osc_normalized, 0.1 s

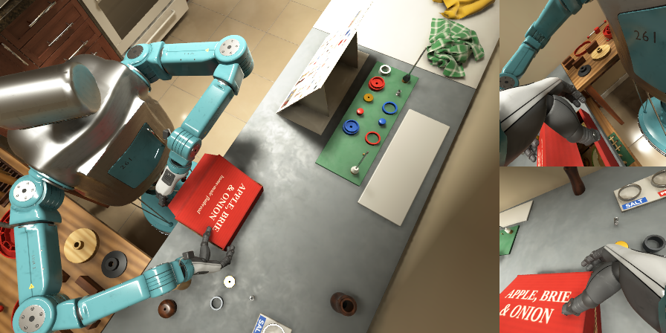R 525 -95 82, -23 84 -49, 78 -15 -61, 83, tips 14 -3 125, 21 96 125, 4 95 126. L 324 -33 128, -8 1 -100, 11 99 0, 63, tips 15 -8 124, 21 -85 126, 4 -86 125. Base. Camera 733 -92 984, -26 26 -93, 86 50 -10

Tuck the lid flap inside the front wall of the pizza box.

[-0.003, 0.004, -0.003, -0.021, -0.027, 0.017, -0.73, 0.007, -0.005, 0.000, 0.000, 0.000, 0.000, 0.000, 0.000, 0.000, 0.035, 0.000, -0.050, -0.002, -0.022, -0.001, -0.30, 0.000, 0.000, 0.000, 0.000, 0.000, 0.000, 0.000, 0.000, 0.000, 0.000, 0.000, 0.000]
